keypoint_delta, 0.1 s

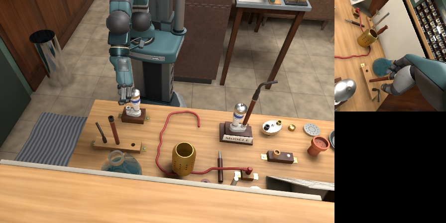R -154 616 579, -26 96 -10, 31 -2 -95, 31, tips 15 24 124, 24 70 125, 6 70 125. Base. Camera 832, 0 77 64, 100 -1 0

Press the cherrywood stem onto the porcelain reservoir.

R491509464472491487486492482t500499500i500500500m500500500 B500500500
